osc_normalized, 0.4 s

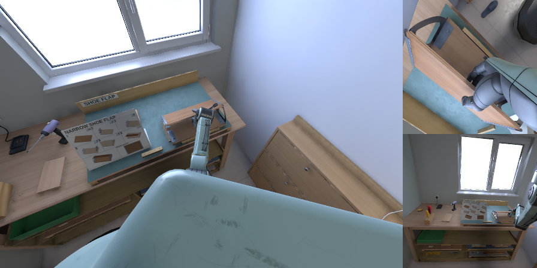R 269 -736 180, 66 -70 -29, -26 15 -95, 37, tips 19 29 148, 30 87 150, 8 84 150, -13 48 79. Base. Head -75 55. Camera 48 -70 934, 15 -56 -82, -97 -25 0

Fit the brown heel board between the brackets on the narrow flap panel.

[-0.037, 0.040, 0.017, 0.000, 0.000, 0.000, 0.37, 0.000, 0.000, 0.000, 0.000, -0.012, 0.000, 0.000, 0.000, 0.000, 0.000, 0.000, 0.000, 0.000, 0.000, 0.000, 0.000, 0.000]
